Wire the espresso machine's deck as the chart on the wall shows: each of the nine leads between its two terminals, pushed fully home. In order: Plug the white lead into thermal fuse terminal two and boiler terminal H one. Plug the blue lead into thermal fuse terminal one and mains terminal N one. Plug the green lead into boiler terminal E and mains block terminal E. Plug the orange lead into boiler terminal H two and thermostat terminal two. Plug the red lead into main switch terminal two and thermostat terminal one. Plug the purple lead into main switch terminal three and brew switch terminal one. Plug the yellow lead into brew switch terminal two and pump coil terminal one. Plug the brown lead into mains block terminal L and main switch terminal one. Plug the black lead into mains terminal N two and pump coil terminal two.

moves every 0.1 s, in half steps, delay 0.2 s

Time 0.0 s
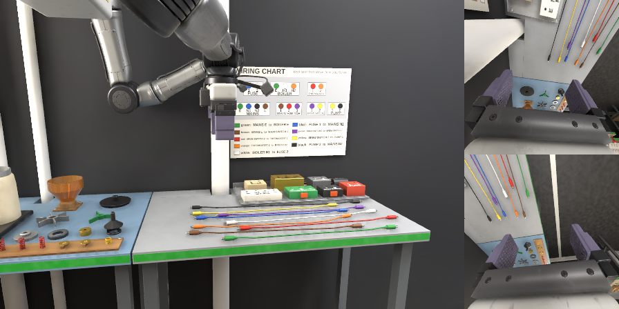C510 R494520417500600500514500401094e479466337 L485516504500600500514500401094e409497511

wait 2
R497502503502498501500
R491504508e491512503
R486506512504496499500e482520505
R480506519508494500500e475526505
R477508522510492501500e469532507
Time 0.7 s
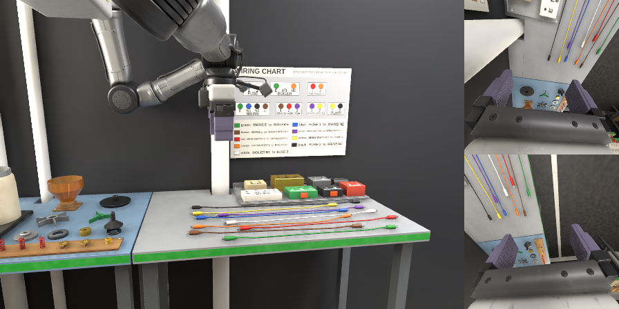C510 R493520418500600501515501401094e479466337 L485516504500600500514500401094e409497511

R474510526511492499500e460538509
R469512526511492499500e452542509
R467512526513494500500e445546511
R465512525513494498500e435548510
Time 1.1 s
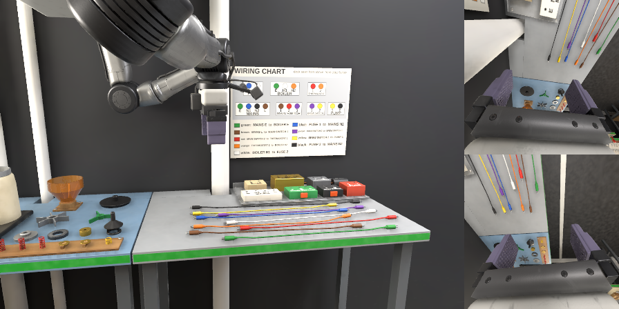C510 R488522423500600509521508403094e472473338 L485516505500600500514500401094e409497511

R462512522513494498500e426548509
R461514518513496498500e417548511
R463516512511498497500e409546511
R463516504509500497500e403540511
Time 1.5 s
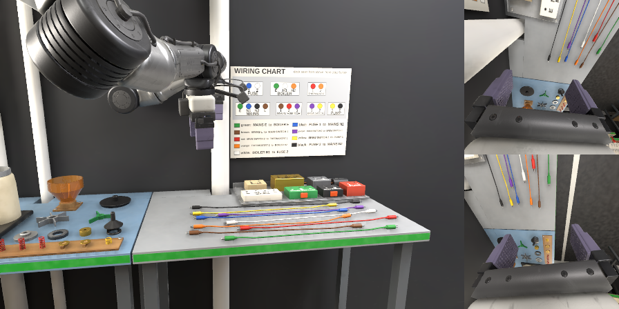C510 R480524428500598518525517405094e459483341 L485516505500600500514500401094e409497511

R464516496507502496500e397534509
R462518487505504497500e391528509
R461522478503504497500e388520511
R461524470499506498500e386514510
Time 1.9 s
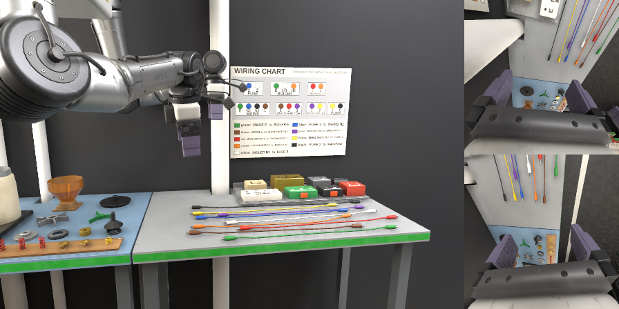C510 R472528428502597524525523406094e439491343 L485516505500600500514500401094e409497511

R460526459494506498500e389506509
R458524452492506500500e391498509
R455524447490506499500e393492508
R452524442487508500500e398486507
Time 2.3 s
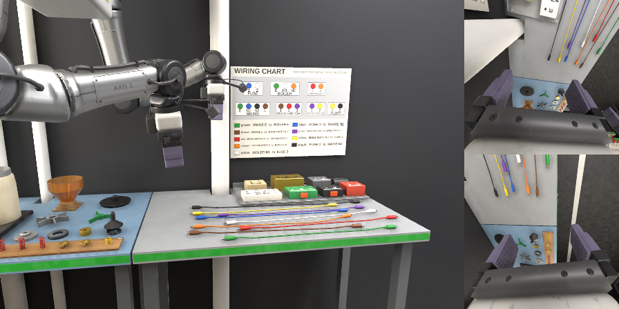C510 R464533420504597523522521405094e415494345 L485516505500600500514500401094e409497511

R453524440487506502500e406482508
R453520440484504504500e416478509
R455518441484504504500e423476506
R456514445486504504500e434476505
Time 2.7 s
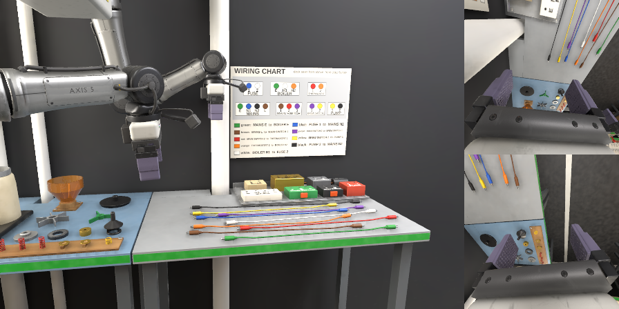C510 R453538406503599513517512402094e390490347 L485516504500600500514500401094e409497511

R460512451487502502500e442478506
R466508459489502503500e455480505
R472506467491502503500e465484504
R480504475493502502500e476488503
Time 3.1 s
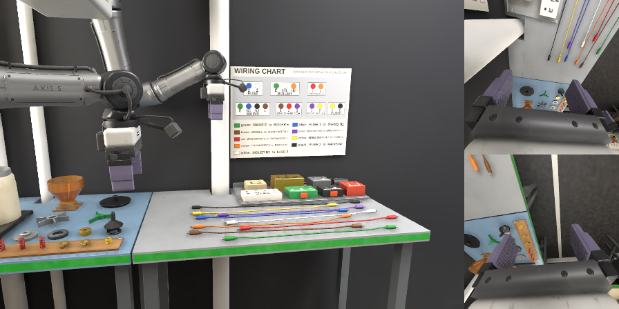C510 R445541397502600504515504401094e380487348 L485516504500600500514500401094e409497511

R489502486496500501500e487494502
R497500495
hold
hold
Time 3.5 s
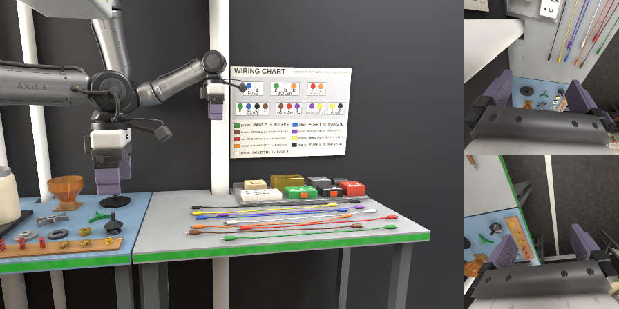C510 R442541392500600500514500401094e374484348 L485516505500600500514500401094e409497511

R499500502500500500460 L479510492500500500460
R500500500500500500460 L457520483500500500460
R498500499500500500460 L431532471500500500460
L420536466500500500460
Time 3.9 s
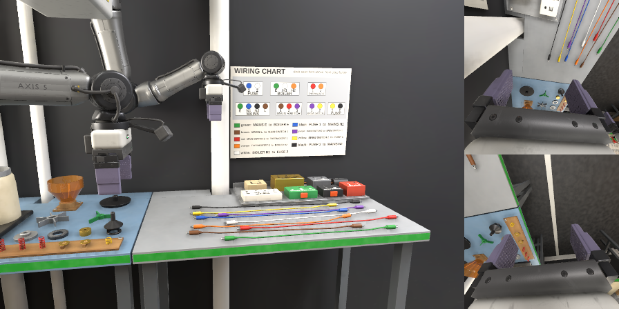C510 R442541393500600500514500401094e374484348 L483517504500600500514500401094e407497511

R500500500500500500460 L413540464500500500460
R500500500500500500460 L412540466500500500460
R500500500500500500460 L412540466500500500463
R500500500500500500464 L412540466
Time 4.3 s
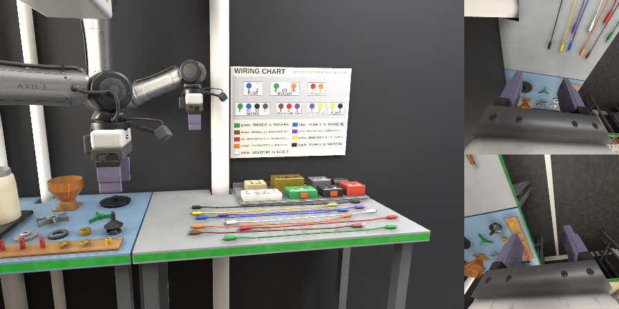C510 R442541393500600500514500401066e374484348 L466525497500600500514500401058e390497508

L413540464
L414540466
L414538466
L416538467
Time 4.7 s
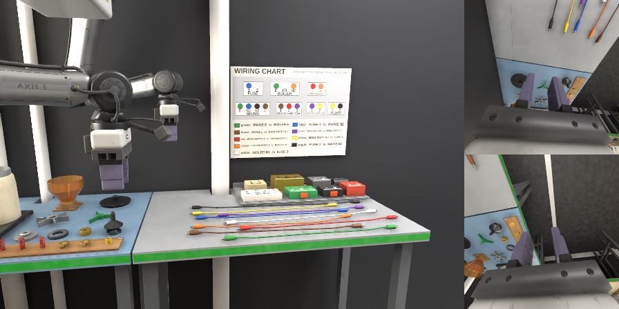C510 R442541393500600500514500401026e374484348 L445534488500600500514500401026e365491504

L427532470
L444524477
L470512487
hold
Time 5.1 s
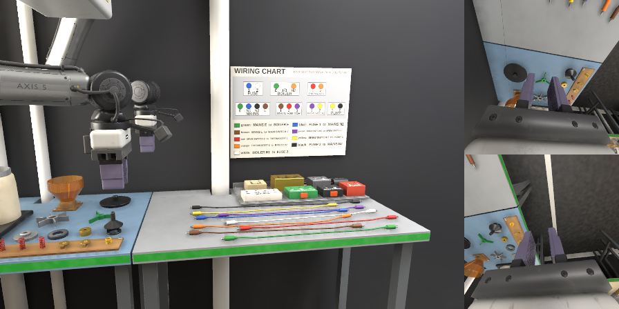C510 R442541393500600500514500401026e374484348 L430541482500600500514500401026e351484501

hold
hold
R500502500 L500502500
R500512500e500510500 L500512500e500510500
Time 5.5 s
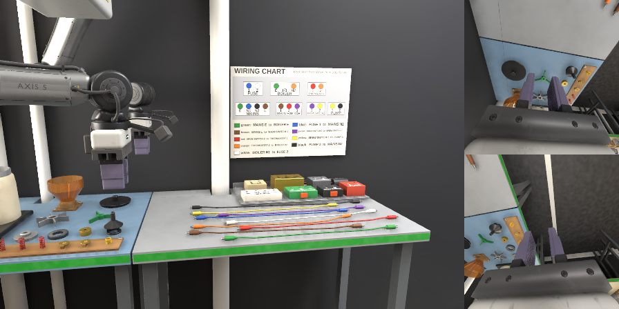C510 R442541393500600500514500401026e374484348 L429541482500600500514500401026e350484501

R500526500e500526500 L500526500e500526500
R500538500e500540500 L500538500e500540500
R500540500e500544500 L500540500e500544500
R500532500e500534500 L500532500e500534500
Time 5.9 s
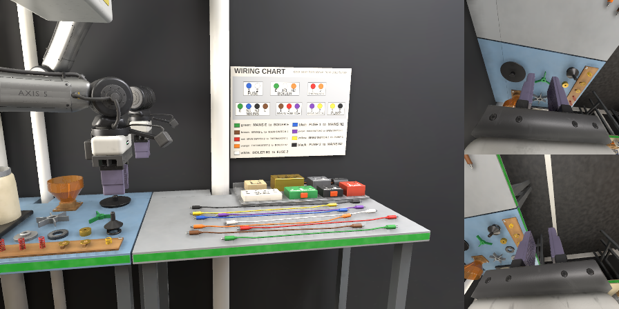C510 R442545393500600500514500401026e374486348 L429545482500600500514500401026e350486501

R500516500e500518500 L500516500e500518500
hold
hold
hold
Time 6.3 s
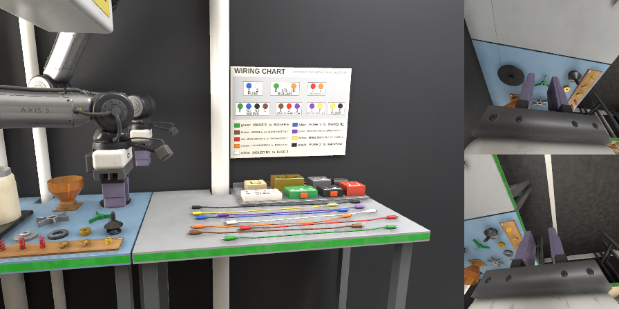C510 R442551393500600500514500401026e374493348 L429550482500600500514500401026e350493501

B502500503
B505500509
B509500516
B513500523
B518500529
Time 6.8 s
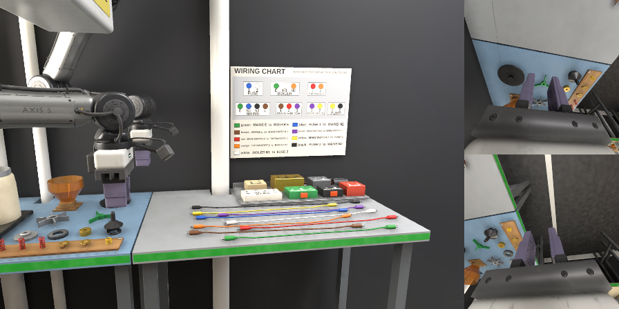C510 R443551393500600500515500401026e376493348 L429551482500600500515500401026e350493501

B522499536
R502500501 B526498543
B531497549
B536496555
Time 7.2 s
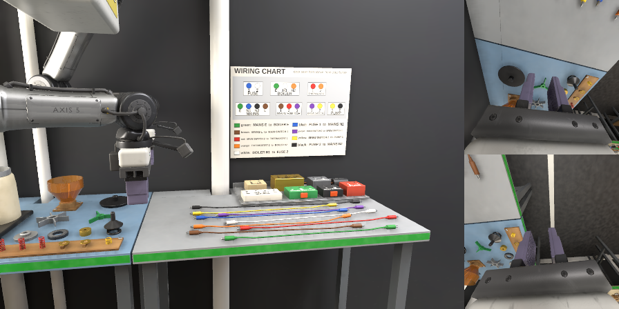C510 R453551398500600500523500403026e390493347 L432551485500600500523500403026e352493497

B540494560
B544491564
B548488569
B551484574
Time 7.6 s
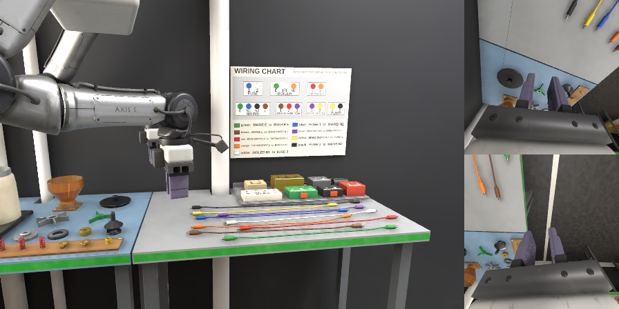C510 R473551408500600500538500408026e418493348 L438551491500600500538500408026e357493490

B554480577
B556477580
B558472583
B558467585
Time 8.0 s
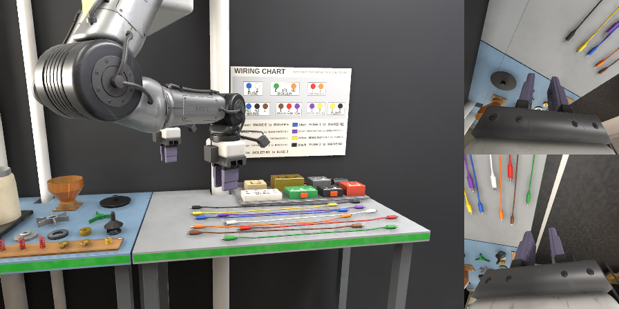C510 R499551422500600500557500418026e458493352 L448551496500600500557500418026e369493478

B557462586
B555458587
B553455587
B551451587
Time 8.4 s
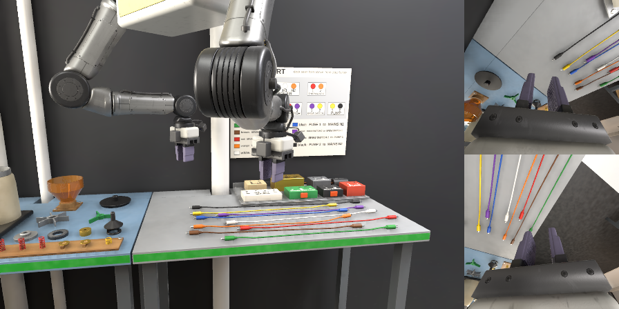C510 R533551443500600500578500437026e519493366 L463551499500600500578500437026e395493458

B546449586
B541447585
B537447583
B532448580
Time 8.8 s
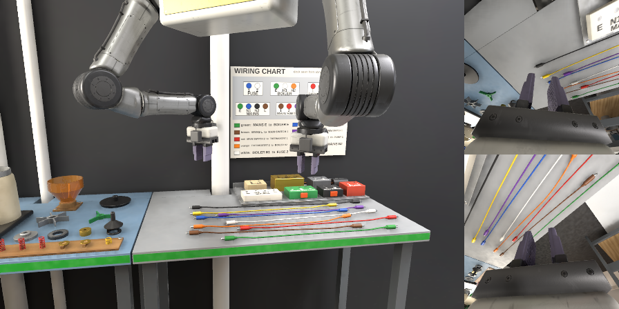C510 R557551459500600500590500456026e555493378 L477551499500600500590500456026e416493445

L498500502 B527449578
B522451574
B518454570
B514457565
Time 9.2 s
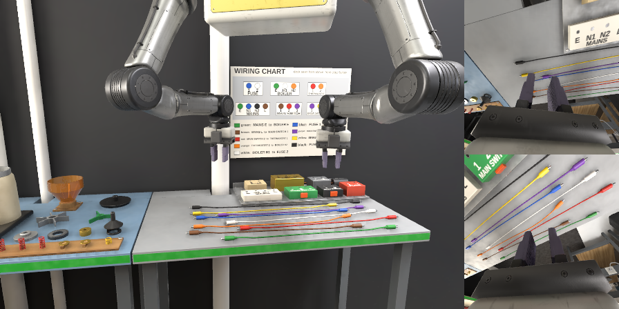C510 R579551476500600500598500478026e596493397 L491551496500600500598500478026e444493429

B510461560
B507465555
B506469549
B504473543
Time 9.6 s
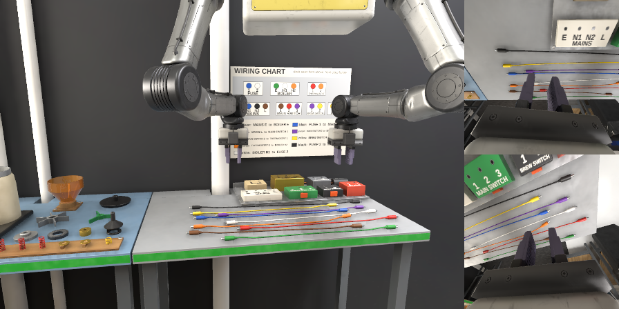C510 R592551488500600500600500498026e624493414 L502551491500600500600500498026e469493416

B502478536
B501483530
B501487524
B500490517
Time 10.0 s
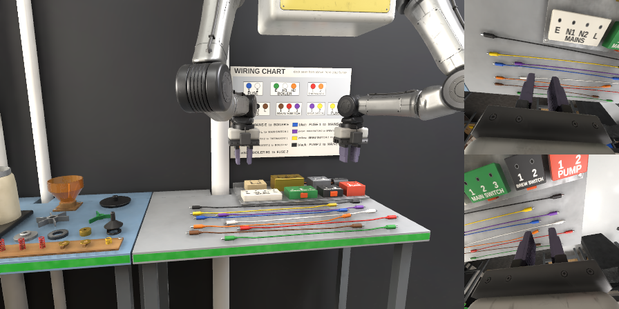C510 R599551496500600500599500511026e640493426 L510551486500600500599500511026e487493408

B500494509
hold
hold
hold
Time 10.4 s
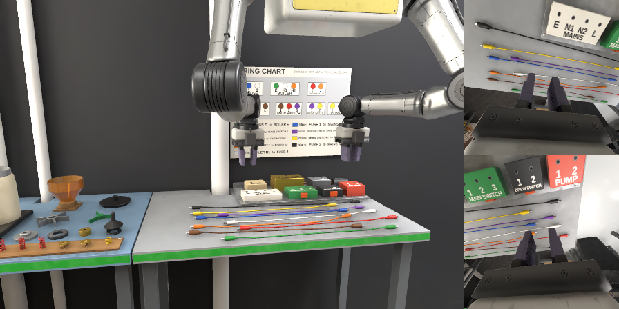C510 R601551498500600500599500516026e646493431 L512551484500600500599500516026e494493405

hold
hold
hold
hold
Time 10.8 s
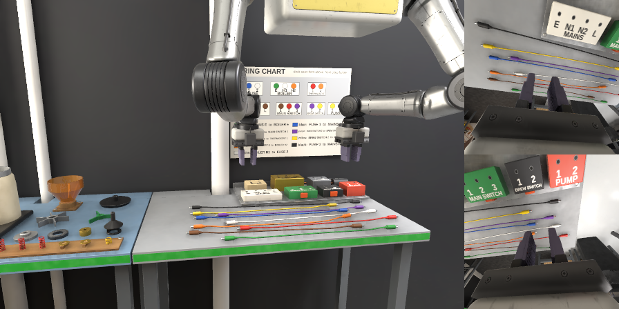C510 R601551499500600500599500516026e646493431 L512551484500600500599500516026e494493405

R502504492497492495500 L499504491495506503500
R505510483493484489500 L498510480489514507500
R508514475488478484500 L496514472486522512500
R511516470487474481500 L496516467481526513500
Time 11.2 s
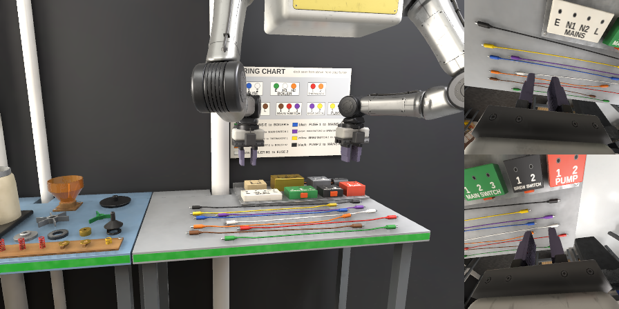C510 R601551498502600499598498519026e647493432 L512551483499600498599502513026e493493406

R513516473487470481500 L494516467479528512500
R513514473486470479500 L494514467479530514500
R512512474486470479500 L493512469481530515500
R513510477486470479500 L491510470481528515500
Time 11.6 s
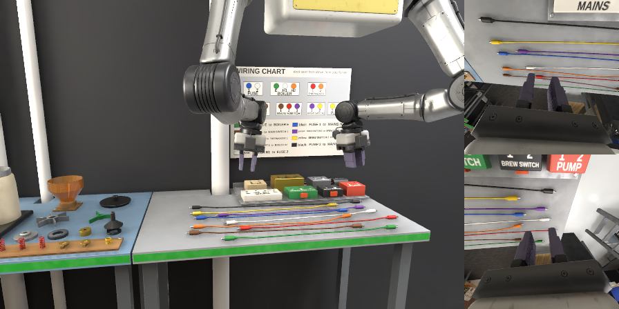C510 R604555492516598492591488539026e649494435 L511555476488598486599511493026e490494407

R512508481485470481500 L489508474479528514500
R512508483485472481500 L489508476479528514500
R513506485486472479500 L488506477481528513500
R513504485486470479500 L488504479481528515500
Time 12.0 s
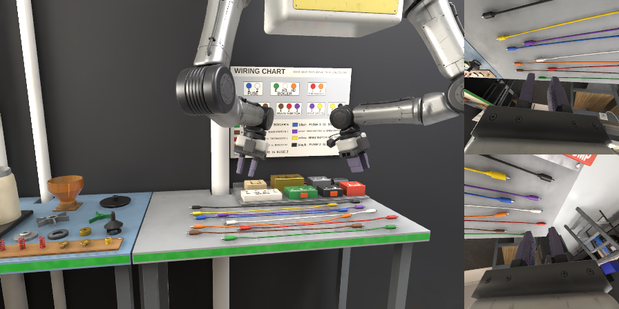C510 R606557487533593487578480559026e650496439 L509557470473593476593519470026e486495410

R512504489486470479500 L487502481479528514500
R511502491486470479500 L488502484479528514500
R508502494485470481500 L488502486479528514500
R508502494485470481500e491508516 L488504486479528514500
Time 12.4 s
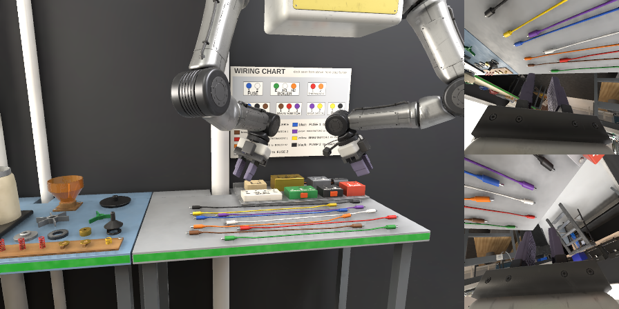C510 R609558484550585487560476577026e650498444 L506557466458586470583522448026e483496413

R510506495488472479500e476506490 L489506488481528513500
R509510492486472479500e464504474 L487510488481528513500e508506507
R509516490485470481500e467504479 L486514485479528514500e522504496
R510520495487470481500e476504490 L490520484479528514500e524504497
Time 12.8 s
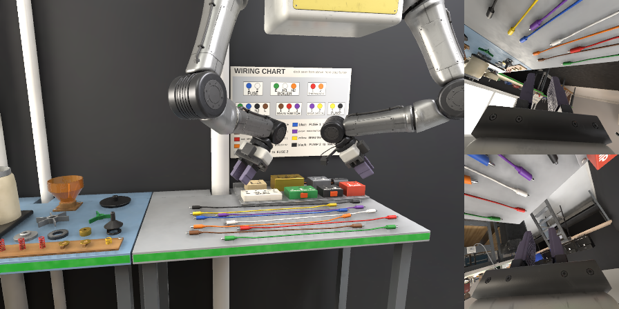C510 R611559483566574492536478591026e646499445 L503559463441575469565521427026e481498418

R510524495488470479500e474504490 L492524487481528515500e515506505
R507530492486470479500e467502485 L490528486481528515500e515506505
R507534490486470479500e464502482 L490534486481528515500e522506503
R507538490487470481500e462502482 L492538485479530512500e527506502
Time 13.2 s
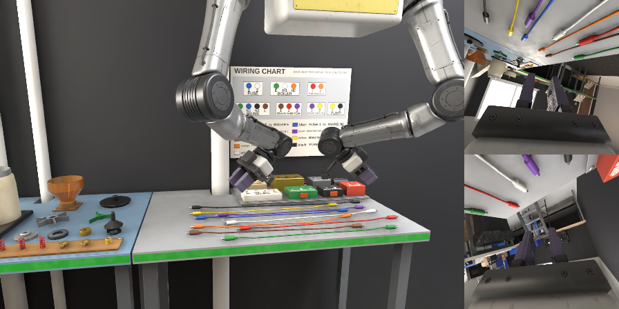C510 R613563482576564499515483597026e642500443 L501563460429565471549516415026e484498418

R507540492487472481500e459502485 L494540486479528512500e529506503
R502540492487472481500e455502488 L493538487481528513500e532506504
R502536494488474484500e461502492 L497534491484524512500e532506504
R499528496492480487500e466502494 L500526494487518508500e531504501
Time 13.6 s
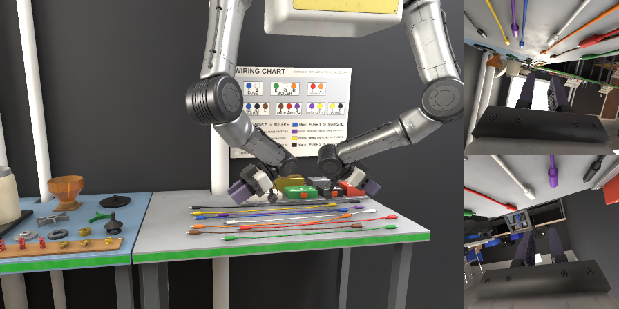C510 R614571480584553510492493599026e634500440 L499571457418553478529506405026e490500419

R499514497496490492500e480502496 L501514498494510505500e519502500
R498504499499496497500
hold
hold
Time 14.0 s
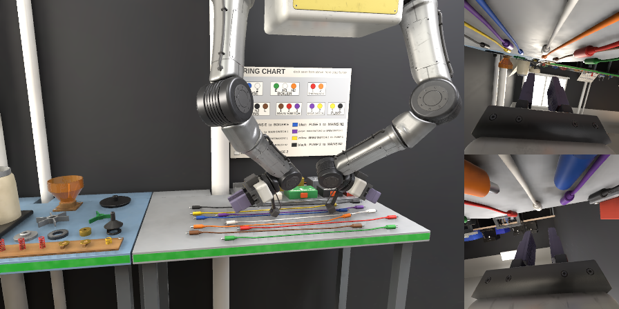C510 R614576479587547518480500598026e627501438 L499575456413547484518500402026e496501419

R499526502500500500491 L500516500500500500491e516502503
R496548505 L497532503e529504507
R496550505 L496540505e529508515
R497536503499498502500 L497538503
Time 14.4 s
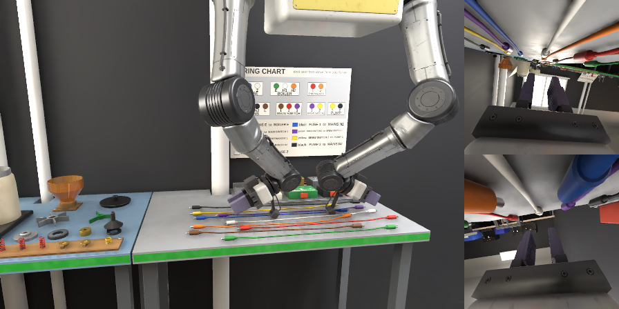C510 R614580479587547518479500598026e626501439 L499578456413547484518500402026e497501419

R498520499 L499530502
L502520501
L500510500
hold
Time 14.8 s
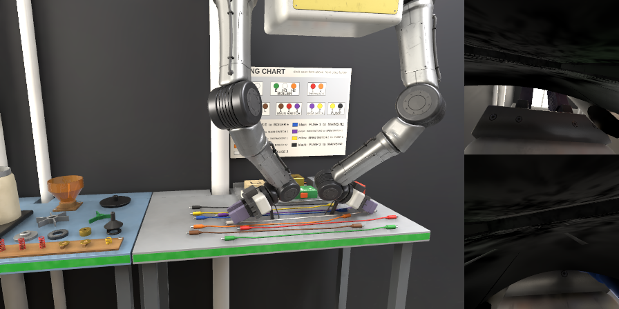C510 R614586480586547519479500598017e622503444 L499585457413547484518501402026e501503423

L497500501
R499502497501502498483 L497500501500500500483
hold
hold
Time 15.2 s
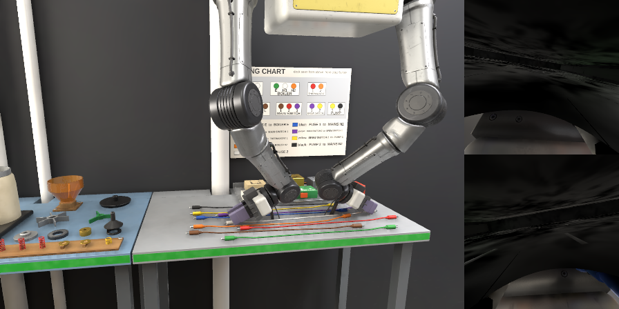C510 R614586480586548519479500598017e622503444 L499586457413547484518501402011e502503424

hold
hold
R498500499
hold
hold
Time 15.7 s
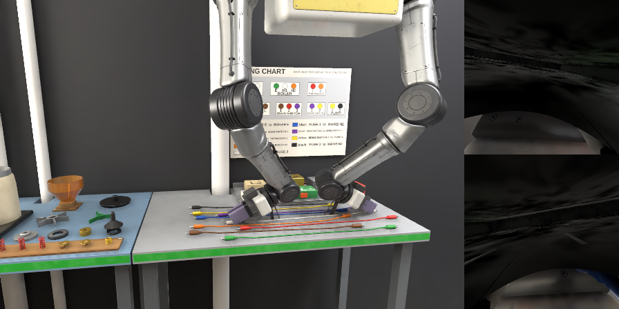C510 R614586480586548518479500598011e622503444 L499586457413547484518500402010e502503424

hold
R497476497503502503500 L501476498503496497500
R492450493506508508500 L505450497507494492500
R487434488509514519500 L515434492514488483500
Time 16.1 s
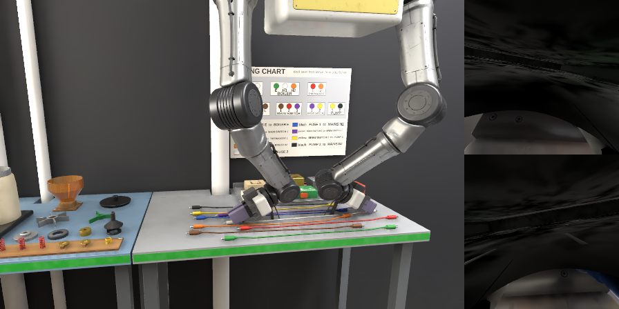C510 R614586480586548518479500598011e622503444 L499585457413547484518501402010e502503424

R481426486513518527500 L521428494521484479500
R477422487516520530500 L526426498524482476500e501460429
R474424490516520530500 L525426501524480476500e515460431
R471432499514520529500 L526432510524480476500
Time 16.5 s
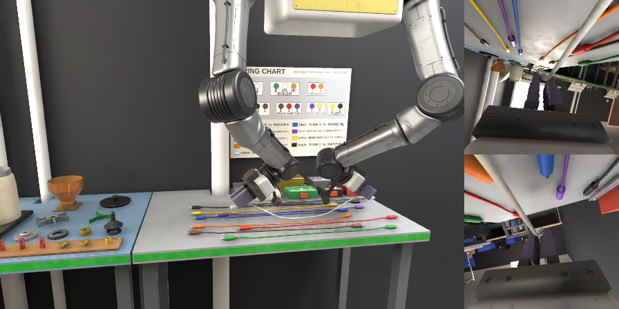C510 R610572477579560513491490599011e628499434 L502571457422560483528509404010e497498413

R467440513515520532500 L524442524524480478500
R460452527515522532500 L521454540524482476500
R459464537515522532500 L521466553524482476500
R455476551516520530500 L519476567524480476500
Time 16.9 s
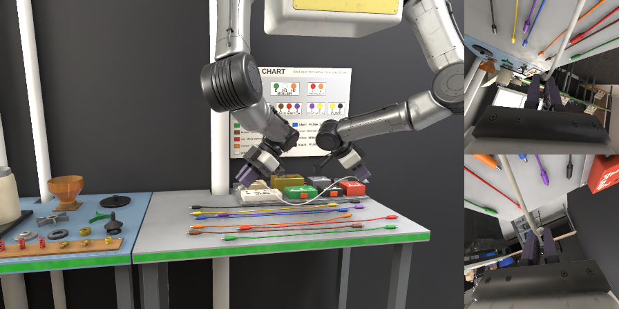C510 R603557479563577510511479597011e630493424 L507557461438577485546520413010e500491401

R453484563516520530500 L520484577525480474500
R451488571513520531500 L519488586525480474500
R448488572513520531500 L516488589524480476500
R448486574515520532500 L516486589524482476500
